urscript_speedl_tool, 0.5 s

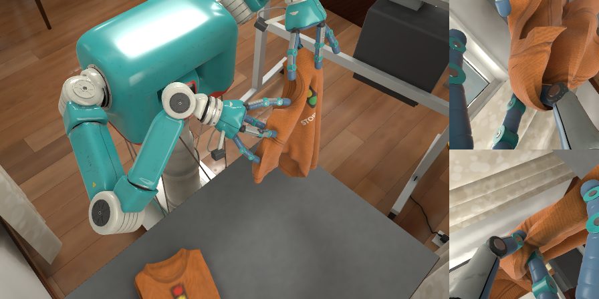R 99 681 540, 91 40 -8, -10 41 90, 0, tips 0 -5 125, 75 0 122, 0 6 128, -75 0 122. L 187 558 629, 30 81 -50, -62 57 55, 0, tips 0 7 124, 76 0 122, 0 -5 127, -76 0 122. Base. Camera 1841, 0 81 59, 100 0 0

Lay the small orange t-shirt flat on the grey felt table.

speedl(in_tool([-0.008, -0.050, -0.047, -0.06, 0.37, -0.25]), a=5) # right
rq_move(254) # right
set_thumb([0.000, 0.000, 0.000]) # right
set_index([0.000, 0.000, 0.000]) # right
set_middle([0.000, 0.000, 0.000]) # right
set_ring([0.000, 0.000, 0.000]) # right
speedl(in_tool([-0.008, -0.001, 0.013, -0.01, -0.02, 0.01]), a=5) # left
rq_move(255) # left
set_thumb([0.000, 0.000, 0.000]) # left
set_index([0.000, 0.000, 0.000]) # left
set_middle([0.000, 0.000, 0.000]) # left
set_ring([0.000, 0.000, 0.000]) # left
set_base([0.000, 0.000, 0.000])
